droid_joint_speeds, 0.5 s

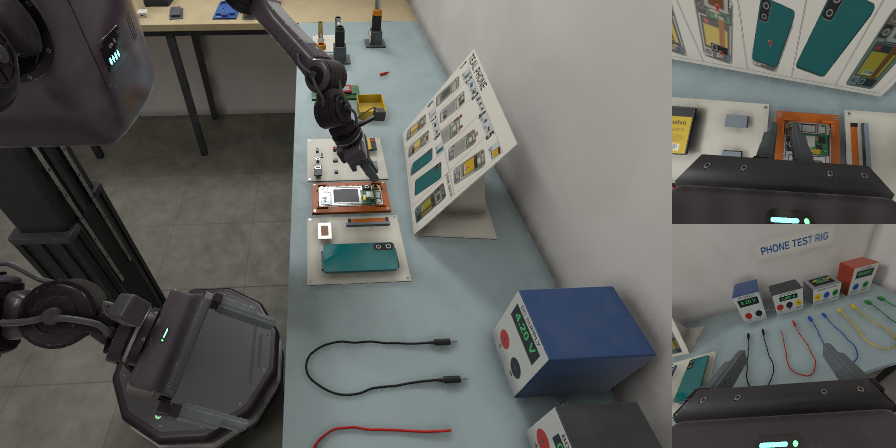R joints 1 102 -93 139 74 -22 -117, 322 -385 222, 88 -14 -46, -20 -98 -7, 110. L joints 55 46 -90 91 -34 -40 -67, 549 190 42, 50 0 -87, -1 -100 -1, 19. Torso joints 816. Base. Camera 412 -585 681, 4 69 -73, 100 -5 0

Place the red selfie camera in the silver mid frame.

[0.00, 0.00, 0.00, 0.00, -0.01, 0.00, 0.01, 0.00, -0.08, 0.63, -0.09, 0.38, 0.30, 0.16, -0.23, 0.83, 0.000, 0.000, 0.000, 0.000]
